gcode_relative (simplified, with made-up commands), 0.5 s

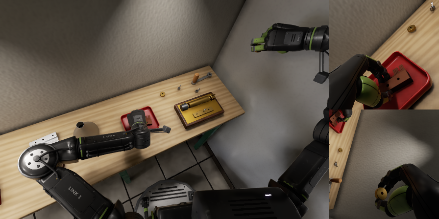R 541 -254 409, 66 -4 -75, 14 99 7, 20, tips 16 29 124, 24 65 125, 5 63 125, -10 43 56, -22 42 51. L 459 167 32, 17 1 -99, -98 -9 -17, 23, tips 14 -27 124, 24 -65 125, 6 -65 125, -10 -43 56, -22 -42 51. Base. Camera 111 175 799, 47 -15 -87, -12 -99 10

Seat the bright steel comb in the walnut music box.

T1 G91 G1 X0.0 Y0.0 Z0.0 A0.0 B0.0 C0.0 S5.5
T2 G91 G1 X-0.9 Y12.1 Z103.2 A2.1 B-4.5 C1.9 S33.1
T2 M100 (thumb) -0.1 3.9 0.0
T2 M100 (index) -0.5 -4.0 0.0
T2 M100 (middle) 0.0 -5.1 0.0
T2 M100 (ring) 0.4 3.2 6.4
T2 M100 (little) 0.5 2.7 6.7
